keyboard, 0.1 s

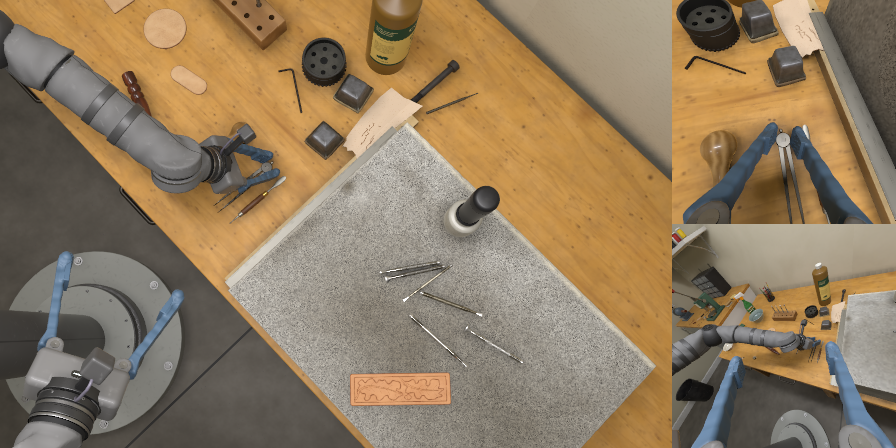R -260 786 57, 11 55 83, 91 28 -31, 124. L -127 1225 326, 52 83 21, 37 0 -93, 21. Camera 1244, 1 99 17, 100 -1 0

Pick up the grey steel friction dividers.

R> d10 f9 s2 j3 L> x21
